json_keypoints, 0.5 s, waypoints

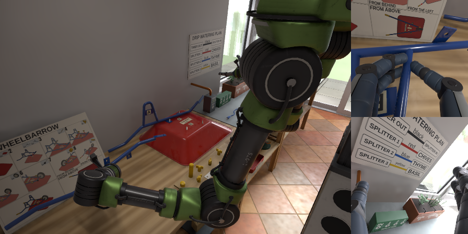R 598 -586 341, 87 -48 1, -39 -69 61, 126, tips 0 -75 146, 12 74 147, -12 74 147. L 551 385 135, 71 -16 -68, -11 -99 12, 3, tips 0 8 144, 12 -12 146, -12 -11 146. Base. Camera -51 672 730, 57 -66 -48, -75 -66 1
{"right": {"points": [493.4, -528.2, 339.5, 626.9, -536.0, 296.4, 569.8, -636.6, 385.7], "thumb": [0.0, -74.9, 145.6], "index": [11.5, 73.7, 146.7], "middle": [-11.5, 73.7, 146.7]}, "left": {"points": [465.2, 404.6, 216.9, 549.3, 373.6, 136.4, 551.9, 396.1, 133.6], "thumb": [0.0, 8.4, 143.7], "index": [11.5, -11.5, 146.2], "middle": [-11.5, -11.4, 146.0]}, "base": [0.0, 0.0, 0.000]}

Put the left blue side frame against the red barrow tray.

{"right": {"points": [493.2, -528.6, 339.4, 626.7, -536.3, 296.3, 569.8, -636.9, 385.6], "thumb": [0.0, -74.8, 145.6], "index": [11.5, 73.6, 146.8], "middle": [-11.5, 73.6, 146.8]}, "left": {"points": [519.3, 214.3, 294.8, 553.6, 171.1, 187.8, 554.5, 190.2, 182.2], "thumb": [0.0, -17.6, 128.6], "index": [11.5, 14.4, 132.2], "middle": [-11.5, 11.8, 133.9]}, "base": [-0.1, -0.1, 0.000]}
